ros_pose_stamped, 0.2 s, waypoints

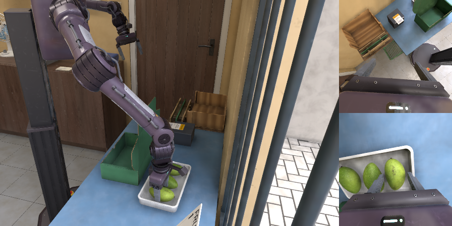R 329 -492 49, 5 7 -100, -65 -76 -9, 67. L 382 286 369, 26 -43 -86, -95 -29 -14, 110. Base. Camera 95 -1191 767, 30 84 -46, 95 -32 4
right_pose: {position: {x: 0.3287, y: -0.4925, z: 0.0489}, orientation: {x: -0.937, y: 0.347, z: -0.012, w: 0.043}}
right_gripper: {position: 0.0670}
left_pose: {position: {x: 0.3824, y: 0.2862, z: 0.3691}, orientation: {x: 0.764, y: -0.590, z: 0.242, w: 0.095}}
left_gripper: {position: 0.1100}
base: {forward: 0.0000, left: 0.0000, turn_left: 0.000}

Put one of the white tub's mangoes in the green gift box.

right_pose: {position: {x: 0.3295, y: -0.4913, z: 0.0307}, orientation: {x: -0.937, y: 0.347, z: -0.017, w: 0.043}}
left_pose: {position: {x: 0.3824, y: 0.2860, z: 0.3691}, orientation: {x: 0.764, y: -0.590, z: 0.242, w: 0.095}}
base: {forward: 0.0000, left: 0.0002, turn_left: 0.000}
